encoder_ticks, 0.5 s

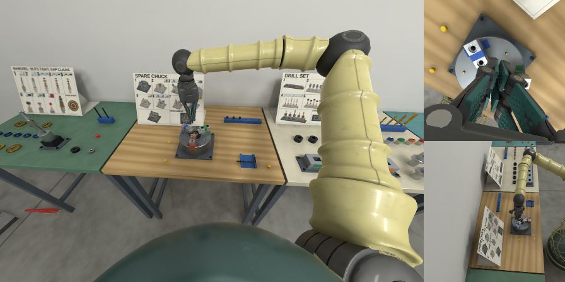R joints 117 35 72 105 -70 -83 65, 703 -72 1033, 0 -1 -100, 0 -100 1, 3. Torso joints 576. Base. Head -15 45. Camera 129 -21 1427, 68 -18 -71, -26 -97 0
3377,2444,2864,3246,1254,1102,2792,3,576,0,0,2048,1878,2559

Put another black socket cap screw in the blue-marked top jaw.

3369,2423,2867,3252,1250,1120,2804,0,575,0,0,2048,1879,2559
